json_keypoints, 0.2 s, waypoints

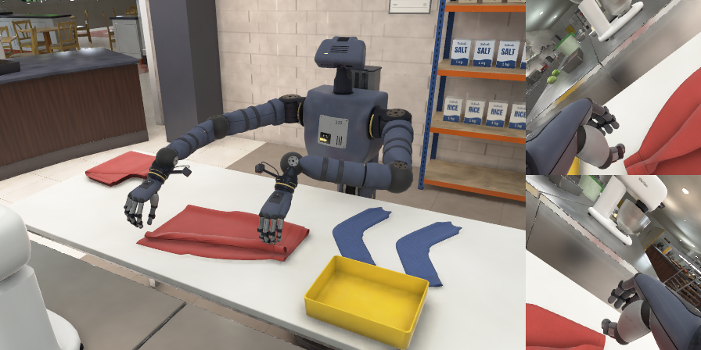R 825 -270 91, 26 4 -96, 96 12 27, 26, tips 15 26 124, 21 68 125, 4 67 125, -13 67 121, -28 70 109. L 669 104 92, 9 1 -100, -99 -13 -9, 25, tips 15 -26 124, 21 -67 125, 4 -67 126, -12 -67 122, -28 -70 109. Base. Camera 1552 787 783, -72 -57 -41, -61 79 -4
{"right": {"points": [793.4, -273.9, 206.6, 802.8, -272.4, 84.7, 847.2, -266.8, 97.1], "thumb": [15.3, 25.7, 124.0], "index": [20.9, 67.6, 125.1], "middle": [4.0, 66.6, 125.3], "ring": [-12.9, 67.0, 121.4], "little": [-27.5, 69.8, 109.4]}, "left": {"points": [658.1, 103.3, 211.5, 646.6, 101.4, 89.9, 691.3, 107.3, 94.1], "thumb": [15.1, -26.3, 124.2], "index": [20.9, -66.7, 125.5], "middle": [3.9, -66.6, 125.6], "ring": [-12.3, -66.7, 122.0], "little": [-27.8, -69.7, 109.0]}, "base": [0.0, 0.0, 0.000]}

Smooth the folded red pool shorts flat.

{"right": {"points": [772.5, -266.6, 206.0, 781.6, -265.5, 84.7, 820.3, -260.6, 94.3], "thumb": [15.3, 28.7, 124.0], "index": [20.9, 63.6, 125.1], "middle": [4.0, 61.6, 125.3], "ring": [-12.9, 62.0, 121.4], "little": [-27.5, 64.8, 109.4]}, "left": {"points": [646.1, 84.2, 210.3, 638.4, 83.1, 89.1, 675.7, 87.9, 92.5], "thumb": [15.1, -30.3, 124.2], "index": [21.0, -61.7, 125.5], "middle": [3.9, -61.6, 125.6], "ring": [-12.3, -61.7, 122.0], "little": [-27.8, -64.7, 109.0]}}
